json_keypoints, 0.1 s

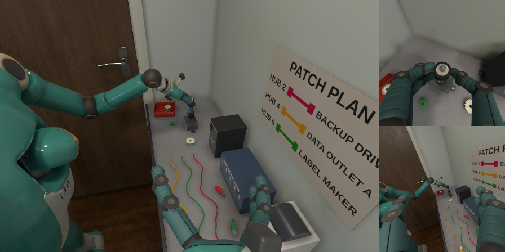R 404 -260 1165, 32 94 -7, 91 -33 -25, 126, tips 0 -75 146, 12 74 147, -12 74 147. L 614 355 903, 72 17 -68, 23 -97 0, 28, tips 0 24 145, 12 -21 147, -12 -21 146. Base. Camera 309 -419 1411, 29 73 -62, 93 -36 0
{"right": {"points": [365.5, -373.0, 1173.9, 337.5, -235.7, 1183.4, 470.7, -283.8, 1147.3], "thumb": [0.0, -74.9, 145.6], "index": [11.5, 73.6, 146.7], "middle": [-11.5, 73.6, 146.7]}, "left": {"points": [528.2, 335.4, 984.0, 619.7, 331.8, 902.8, 608.7, 378.7, 902.6], "thumb": [0.0, 24.1, 145.5], "index": [11.5, -21.0, 146.6], "middle": [-11.5, -21.4, 146.4]}, "base": [0.0, 0.0, 0.000]}

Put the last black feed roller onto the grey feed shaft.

{"right": {"points": [365.6, -372.9, 1174.3, 337.6, -235.5, 1183.7, 470.8, -283.7, 1147.7]}, "left": {"points": [527.7, 334.9, 984.1, 619.7, 329.5, 902.9, 607.7, 380.3, 902.7], "thumb": [0.0, 26.6, 145.5], "index": [11.5, -23.6, 146.6], "middle": [-11.5, -24.4, 146.4]}, "base": [0.0, 0.1, 0.000]}
